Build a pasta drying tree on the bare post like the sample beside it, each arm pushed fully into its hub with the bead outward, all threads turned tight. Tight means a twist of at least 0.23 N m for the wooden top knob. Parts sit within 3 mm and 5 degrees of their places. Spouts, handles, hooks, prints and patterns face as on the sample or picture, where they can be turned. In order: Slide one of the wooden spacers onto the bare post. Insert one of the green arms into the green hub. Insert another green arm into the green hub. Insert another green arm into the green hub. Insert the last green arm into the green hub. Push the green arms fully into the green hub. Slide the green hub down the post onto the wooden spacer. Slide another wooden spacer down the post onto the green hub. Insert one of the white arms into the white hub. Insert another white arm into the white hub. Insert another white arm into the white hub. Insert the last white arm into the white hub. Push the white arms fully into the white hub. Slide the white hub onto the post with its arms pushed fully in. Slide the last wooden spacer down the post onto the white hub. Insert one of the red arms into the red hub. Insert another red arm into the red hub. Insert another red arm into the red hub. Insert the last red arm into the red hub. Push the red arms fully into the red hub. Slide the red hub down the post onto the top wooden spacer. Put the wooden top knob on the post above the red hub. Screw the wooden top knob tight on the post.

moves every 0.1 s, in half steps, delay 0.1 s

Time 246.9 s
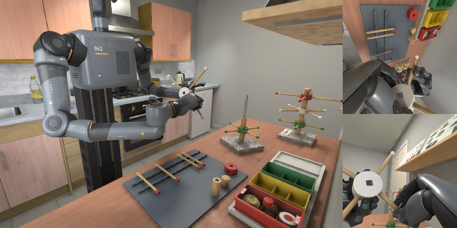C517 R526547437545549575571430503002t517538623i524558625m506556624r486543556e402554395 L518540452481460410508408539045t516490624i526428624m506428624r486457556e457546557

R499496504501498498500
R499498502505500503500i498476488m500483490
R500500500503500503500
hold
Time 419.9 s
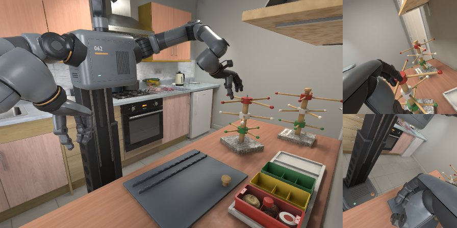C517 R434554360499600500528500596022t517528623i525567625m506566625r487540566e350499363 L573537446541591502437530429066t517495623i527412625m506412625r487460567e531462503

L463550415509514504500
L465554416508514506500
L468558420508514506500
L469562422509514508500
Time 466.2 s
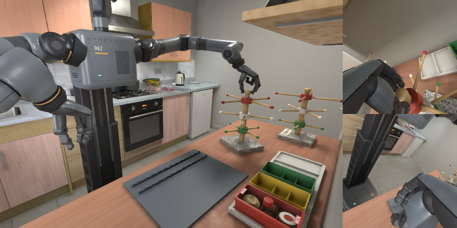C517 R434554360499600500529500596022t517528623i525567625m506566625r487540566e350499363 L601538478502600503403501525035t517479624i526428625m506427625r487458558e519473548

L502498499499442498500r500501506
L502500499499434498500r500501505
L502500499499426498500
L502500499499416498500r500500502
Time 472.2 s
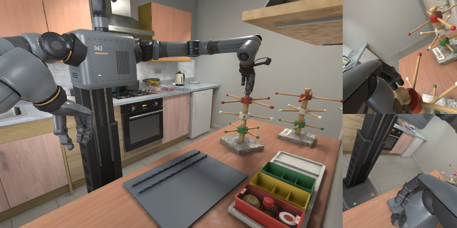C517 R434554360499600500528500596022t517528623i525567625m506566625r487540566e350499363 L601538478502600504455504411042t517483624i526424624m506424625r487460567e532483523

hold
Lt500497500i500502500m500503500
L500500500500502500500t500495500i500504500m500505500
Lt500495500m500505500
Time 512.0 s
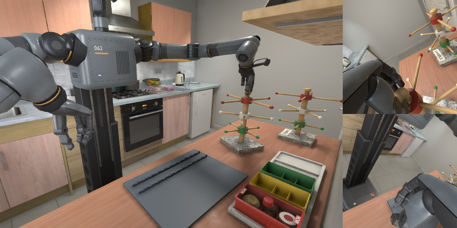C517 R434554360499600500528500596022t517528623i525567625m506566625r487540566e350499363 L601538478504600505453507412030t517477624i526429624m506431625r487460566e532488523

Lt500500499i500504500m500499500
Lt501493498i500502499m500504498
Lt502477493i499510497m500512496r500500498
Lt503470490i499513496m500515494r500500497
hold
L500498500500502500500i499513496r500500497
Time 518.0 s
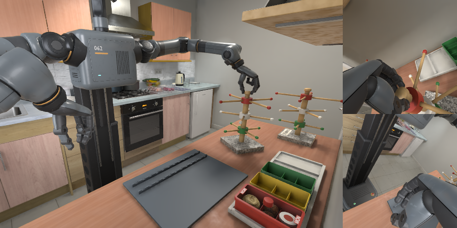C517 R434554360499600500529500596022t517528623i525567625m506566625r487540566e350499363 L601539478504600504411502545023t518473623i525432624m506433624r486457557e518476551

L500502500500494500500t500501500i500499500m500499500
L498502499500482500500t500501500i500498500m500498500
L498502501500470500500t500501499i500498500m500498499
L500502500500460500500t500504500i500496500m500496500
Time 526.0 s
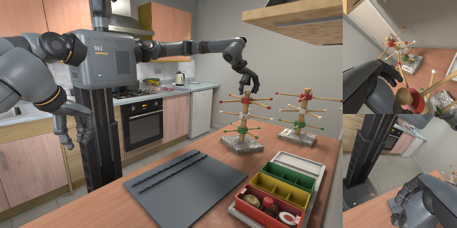C517 R434554360499600500528500596022t517528623i525567625m506566625r487540566e350499363 L601538478504600505405505468062t517493623i527414625m506414625r487460567e525481542

L500482500
L500472500
L500464500502498501500
L498458499506494505500
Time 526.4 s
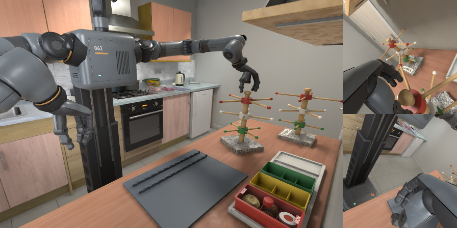C517 R434554360499600500528500596022t517528623i525567625m506566625r487540566e350499363 L601534478504600505405505468062t517493623i527414625m506414625r487460567e525480542

L488452503508490506500
L471450515507492504500
L463454530
L463464538497504497500
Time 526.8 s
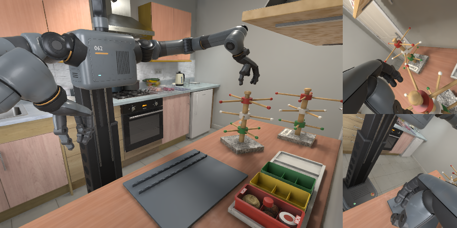C517 R434554359499600500529500596022t517528623i525567625m506566625r487540566e350499363 L597524480500600510407504463062t517493623i527414625m506414625r487460567e523476543

L475478534493508496500
L487492520493508496500
L495498506495506497500
hold
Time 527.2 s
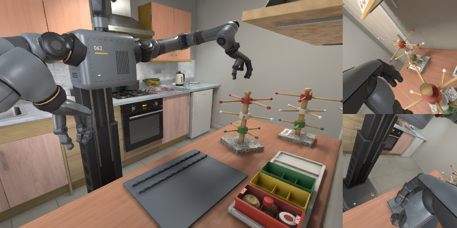C517 R434554360500600500528500596022t517528623i525567625m506566625r487540566e350499363 L592520486504600505406506468062t517493623i527414625m506414625r487460567e517470550

hold
hold
hold
hold
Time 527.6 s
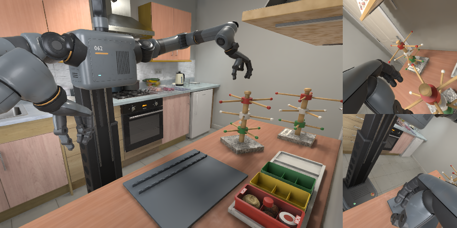C517 R434554360499600500528500596022t517528623i525567625m506566625r487540566e350499363 L593520485504600505405506468062t517493623i527414625m506414625r487460567e517470550

L501500502
L501500502
L501500502
hold
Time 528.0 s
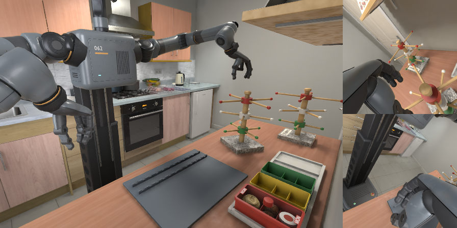C517 R434554360499600500528500596022t517528623i525567625m506566625r487540566e350499363 L593520486504600505405506468062t517493623i527414625m506414625r487460567e517470551

hold
L500500500498496501500t500496500i500502500m500503500
L498502501498490501500t500494500i500504500m500505500
L493502498496480499500i500504500
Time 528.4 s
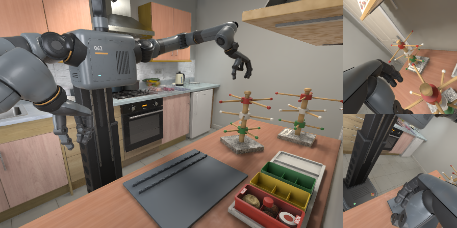C517 R434554360499600500528500596022t517528623i525567625m506566625r487540566e350499363 L592520486504600504406505466059t517491623i527415625m506416625r487460567e517471550

L488504493491472498500t500490500i500504500m500504500r500500499
L478508488491468496500t500499500i500502500m500501500r500501500
L466514485491468496500r500500501
L457518481489466497500r500500501
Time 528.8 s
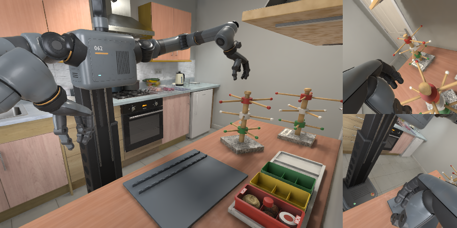C517 R434554360499600500528500596022t517528623i525567625m506566625r487540566e350499363 L590521484505600500414504450048t517484623i527419625m506420625r487460566e519472549

L452522478486466496500
L447528476486468496500
L445532476486468496500
L443536477486468494500
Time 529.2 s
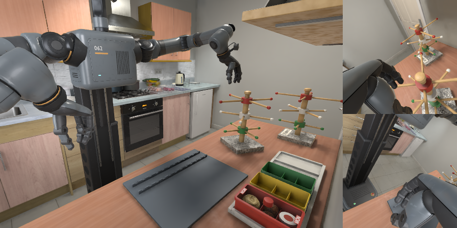C517 R434554360499600500528500596022t517528623i525567625m506566625r487540566e350499363 L578526479510599491431501428051t517487623i527419625m506419625r487460567e521475546

L441540477483468492500
L442544479483470492500
L445548483483470492500
L450552485481470493500
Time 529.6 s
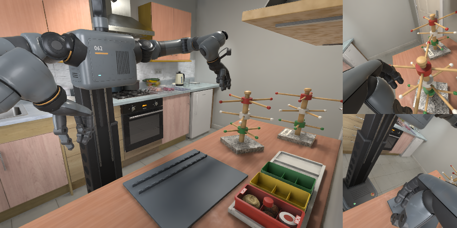C517 R434554360499600500528500596022t517528623i525567625m506566625r487540566e350499363 L568534474519597484447496416051t517487623i527419625m506419625r487460567e522478545

L455554488479470493500
L460556493479472492500
L466560497479472492500
L471562502479474492500
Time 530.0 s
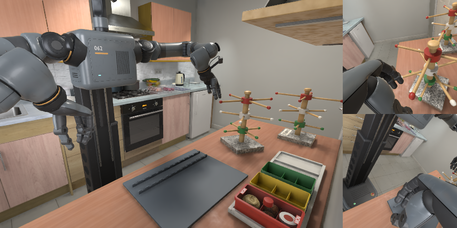C517 R434554360499600500528500596022t517528623i525567625m506566625r487540566e350499363 L558546471529592475466486407051t517487623i527419625m506419625r487460567e524484544

L479564506479474492500
L488564510476474490500
L498564513474474491500
L505564517475476493500
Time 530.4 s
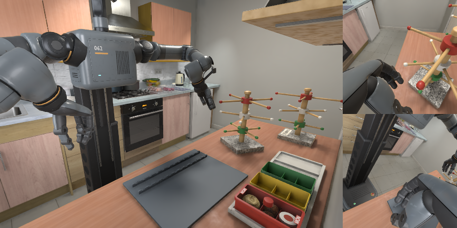C517 R434554360499600500528500596022t517528623i525567625m506566625r487540566e350499363 L554559472542585467483472406051t517487623i527419625m506419625r487460567e523489545

L512564519475476493500
L520562519475476493500
L526560519473478493500
L530556516473478491500
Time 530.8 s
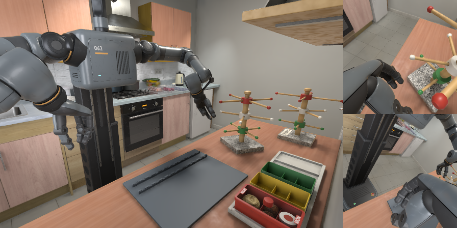C517 R434554360499600500528500596022t517528623i525567625m506566625r487540566e350499363 L558575476555574460499453412051t517487623i527419625m506419625r487460567e520493549

L533552513473478491500
L533546507473480493500
L532536503474484495500
L522524498480488497500
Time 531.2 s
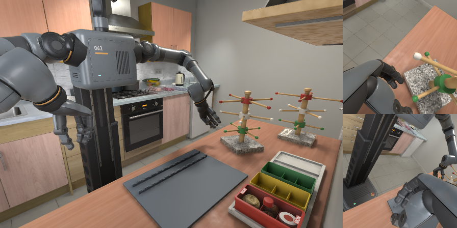C517 R434554360499600500528500596022t517528623i525567625m506566625r487540566e350499363 L565585478565561455508436424051t517487623i527419625m506419625r487460567e519497551

L513514496489492499500
L506506498494496500500
L502500499
hold
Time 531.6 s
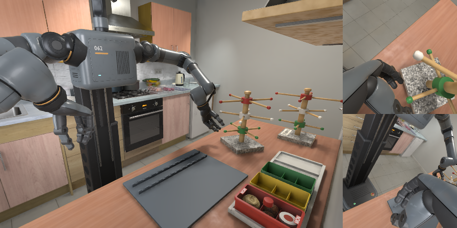C517 R434554360499600500528500596022t517528623i525567625m506566625r487540566e350499363 L568588478568557454511430430051t517487623i527419625m506419625r487460567e518499551

hold
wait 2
L499500498
hold
hold
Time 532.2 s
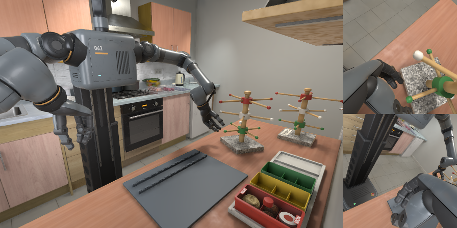C517 R434554360499600500528500596022t517528623i525567625m506566625r487540566e350499363 L568588477568557454511430430051t517487623i527419625m506419625r487460567e519499551

hold
L503502497t500495500i500505500m500505500
L507506496
L512510492t500495500i500505500m500505500
L516514489t500496500i499506500m500505500
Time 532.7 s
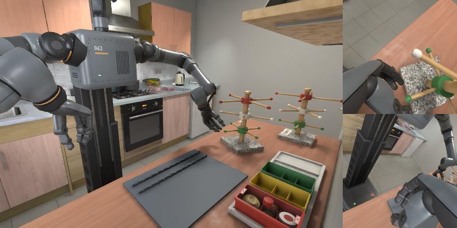C517 R434554360499600500528500596022t517528623i525567625m506566625r487540566e350499363 L570589476568557454511430430042t517483623i526424625m506424625r487460567e519501550

L519516488t500496500m500505500
L518516489i499506500m500505500
L514512492t500497500i499506500m500505500
L508508493t500497500i499506500m500505500
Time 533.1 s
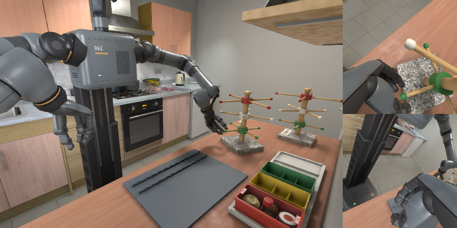C517 R434554360499600500528500596022t517528623i525567625m506566625r487540566e350499363 L573592474568557454511430430031t517479623i525431625m506430625r487460567e520504547

L505502496t499496500i499506500m500505500
L502500499t499496500i499506500m500505500
Lt500496500i499506500m500505500
Lt500496500i499506500m500505500
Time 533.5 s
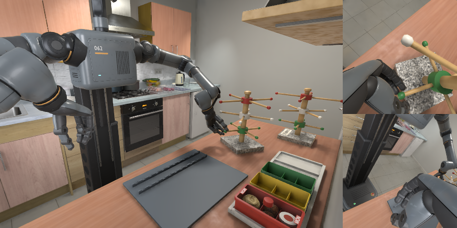C517 R434554360499600500528500596022t517528623i525567625m506566625r487540566e350499363 L574593474568557454511430430021t517475623i525438625m506436625r487460567e520505547

Lt500496500i499507500m500505500
Lt500496500i499507499m500505500
Lt500495500i500501499m500505500
Lt500498500m500505500
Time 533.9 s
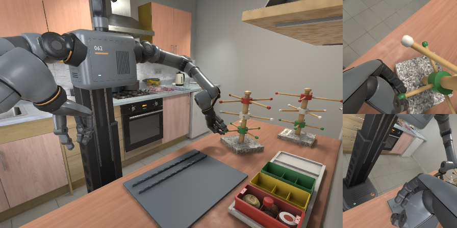C517 R434554360499600500528500596022t517528623i525567625m506566625r487540566e350499363 L574593474568557454511430430011t517471624i524444625m506442625r487460567e520505547

L499500498t500501500m500506500
L501500496t500496499i500504499m500502499r500500499
L502500493t501490498i499506499m500503498r500500497
L502500493t501492498i500504499m500500498
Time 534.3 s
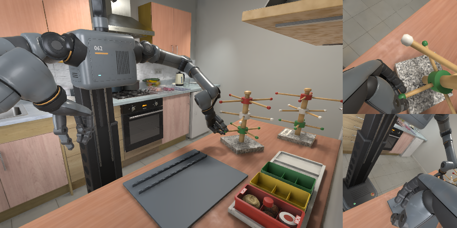C517 R434554360499600500528500596022t517528623i525567625m506566625r487540566e350499363 L574593473568557454511430430009t517470624i524445625m506444625r487460566e520506546

Lm500502498r500500497
Lt500493498i500504499m500503498r500500497
Lm500504498r500500497
Lt500493498i500505498r500500497
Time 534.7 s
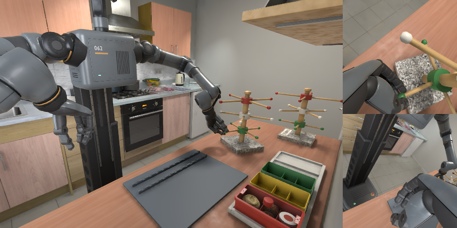C517 R434554360499600500528500596022t517528623i525567625m506566625r487540566e350499363 L574593473568557454511430430008t517469623i524444625m506444625r487460562e520506546

Lt500494499i500504499m500503499
Lt500498500i500501500m500501500r500500501
Lt500501500i500499500m500499500
Lt500501500i500498500m500498500
Lt500502500i500498500m500498500
Lt500502500i500497500m500497500
Lt500505500i501493500m500493500r500500501
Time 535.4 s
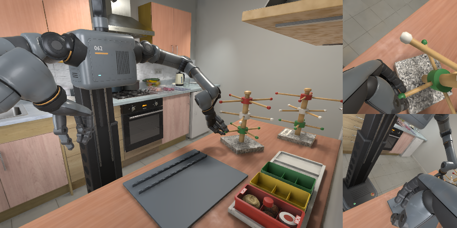C517 R434554360499600500528500596022t517528623i525567625m506566625r487540566e350499363 L574593473568557454511430430013t517471624i524442625m506442625r487460562e520506546

Lt500510500i501486500m500487500r500500503
Li501487500m500488500r500500503
Lt500504500r500500503
hold
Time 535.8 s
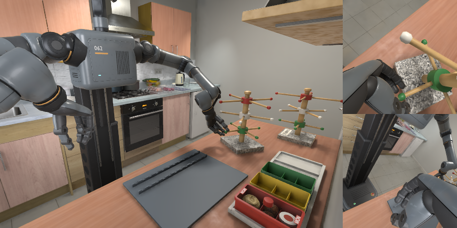C517 R434554360499600500528500596022t517528623i525567625m506566625r487540566e350499363 L574593472568557454511430430035t517480624i526429625m506429625r487460565e520506546

Lt500499500
Lr500500501
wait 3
L498498501
L497496503
L493494504
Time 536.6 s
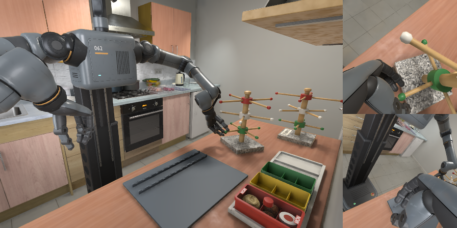C517 R434554360499600500528500596022t517528623i525567625m506566625r487540566e350499363 L574592473568557454511430430036t517480624i526427625m506427625r487460567e520505546

L486488508
L479484514
L473480516
L468478513502500499500
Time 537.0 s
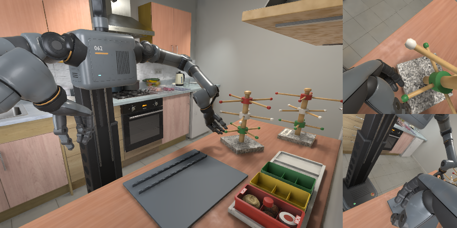C517 R434554360499600500528500596022t517528623i525567625m506566625r487540566e350499363 L572590474568557454511430430036t517480624i526427625m506427625r487460567e520503548

L462478507
L460480499
L472486496
L484492496
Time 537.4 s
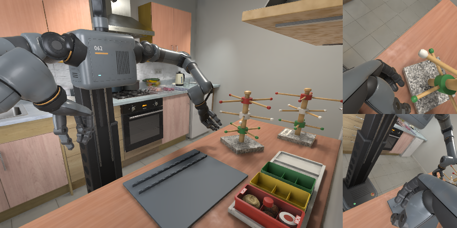C517 R434554360499600500528500596022t517528623i525567625m506566625r487540566e350499363 L564586476568557454511430429036t517480624i526427625m506427625r487460567e519499551

hold
L500498500498500501500
L500500500
hold
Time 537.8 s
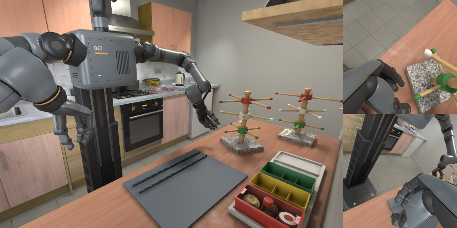C517 R434554360499600500528500596022t517528623i525567625m506566625r487540566e350499363 L562584475568557454511430430036t517480624i526427625m506427625r487460567e518498551

hold
hold
L494498500502500499500t500505500i500495500m500495500
L485496498501498498500t500510500i501490500m500489500e505496494
L463490494501498498500t500512500i501488500m500488500
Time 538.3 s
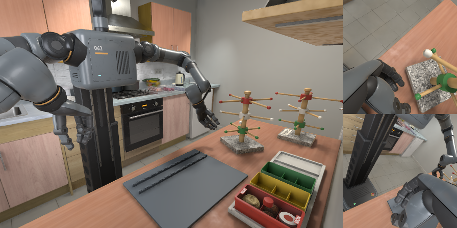C517 R434554360499600500528500596022t517528623i525567625m506566625r487540566e350499363 L561584475568557454511430429041t517482624i526424625m506424625r487460567e519498551

L444486493
L434482496
L437480499
L454486501499502502500
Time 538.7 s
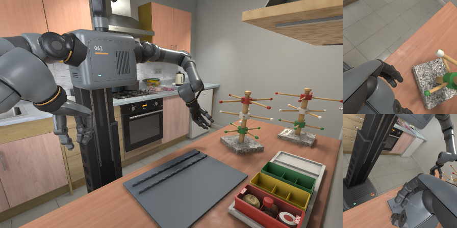C517 R434554360499600500528500596022t517528623i525567625m506566625r487540566e350499363 L551582474569556455511430429061t516492624i527414625m506415625r487460567e519497551

L475492501
hold
hold
hold
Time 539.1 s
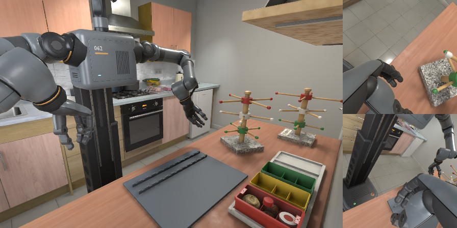C517 R434554360499600500528500596022t517528623i525567625m506566625r487540566e350499363 L544579474568557454511430429061t516492624i527414625m506414625r487460567e518496552

hold
hold
hold
hold
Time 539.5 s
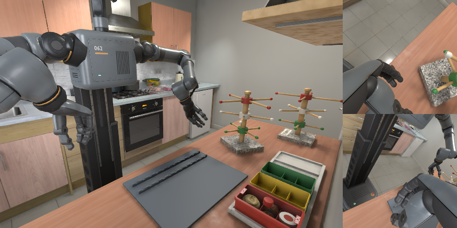C517 R434554360499600500528500596022t517528623i525567625m506566625r487540566e350499363 L544579474568557454511430429061t516492624i527414625m506414625r487460567e518496552

hold
hold
hold
hold
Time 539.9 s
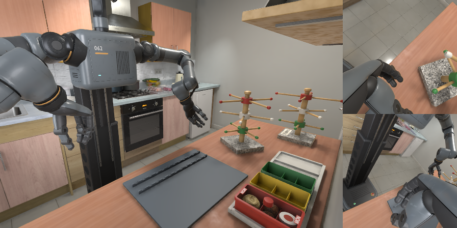C517 R434554360499600500528500596022t517528623i525567625m506566625r487540566e350499363 L544580474568557454511430429061t516492624i527414625m506414625r487460567e518496552

done
